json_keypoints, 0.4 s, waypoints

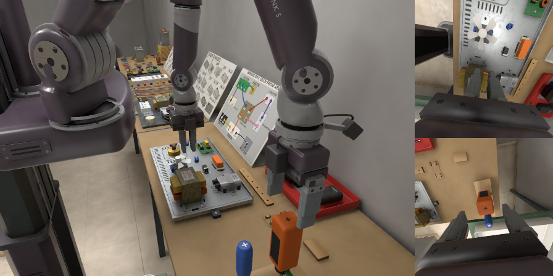R 368 -395 239, -1 0 -100, 4 -100 0, 80. L 302 56 132, -1 0 -100, 100 0 -1, 19. Base. Camera 119 -731 568, 27 85 -45, 95 -31 -3
{"right": {"points": [368.8, -394.8, 359.0, 366.1, -344.8, 239.0, 369.9, -444.8, 239.0]}, "left": {"points": [302.7, 55.6, 251.5, 321.6, 56.0, 131.4, 282.5, 55.9, 131.6]}, "base": [0.0, 0.0, 0.000]}

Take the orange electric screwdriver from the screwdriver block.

{"right": {"points": [367.8, -397.0, 338.1, 366.5, -346.8, 218.2, 369.5, -446.8, 218.0]}, "left": {"points": [302.6, 55.7, 251.5, 321.5, 56.1, 131.4, 282.5, 56.0, 131.6]}, "base": [-0.2, 0.0, 0.000]}
